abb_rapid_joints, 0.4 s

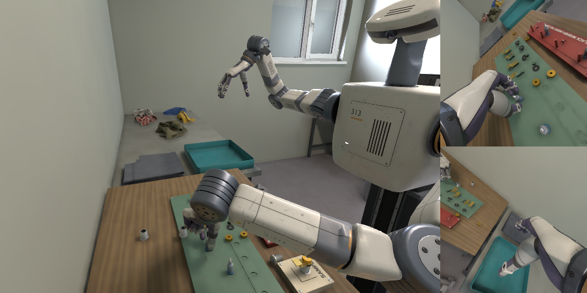R joints -49 82 99 119 96 -102 21, 349 -454 332, 0 0 -100, 100 0 0, 96, tips 15 -12 123, 21 106 124, 4 106 125, -13 107 122, -28 104 102. L joints 65 15 -55 66 85 -79 -51, 614 10 45, 0 0 -100, 1 100 0, 24, tips 15 -27 125, 24 -66 125, 6 -67 125, -10 -41 66, -21 -39 59. Torso joints 659. Base. Camera 740 439 457, -32 -88 -35, -94 34 0
T_ROB_R: MoveAbsJ [-49.1,81.8,99.2,118.9,96.0,-101.7,21.3], vmax, fine, tool0;
T_ROB_R: g_MoveTo 96.0;
T_ROB_R: Set_thumb [14.9,-12.0,123.1];
T_ROB_R: Set_index [21.1,105.6,124.2];
T_ROB_R: Set_middle [3.9,106.3,125.3];
T_ROB_R: Set_ring [-12.5,106.7,121.6];
T_ROB_R: Set_little [-28.1,104.4,102.2];
T_ROB_L: MoveAbsJ [64.9,15.4,-55.1,66.0,84.6,-79.3,-51.2], vmax, fine, tool0;
T_ROB_L: g_MoveTo 24.2;
T_ROB_L: Set_thumb [15.1,-27.4,124.9];
T_ROB_L: Set_index [24.2,-66.4,125.4];
T_ROB_L: Set_middle [6.2,-66.8,125.4];
T_ROB_L: Set_ring [-9.6,-40.6,66.0];
T_ROB_L: Set_little [-21.1,-39.2,59.3];
Set_torso [659.4];
Set_base [0.0,0.0,0.0];

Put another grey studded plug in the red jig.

T_ROB_L: MoveAbsJ [64.2,15.3,-55.2,65.8,84.1,-78.4,-51.2], vmax, fine, tool0;
T_ROB_L: g_MoveTo 24.6;
T_ROB_L: Set_thumb [15.0,-27.5,124.9];
T_ROB_L: Set_middle [6.1,-67.1,125.3];
T_ROB_L: Set_ring [-9.6,-40.6,66.1];
T_ROB_L: Set_little [-21.7,-39.3,58.7];
Set_base [0.0,-0.1,0.0];
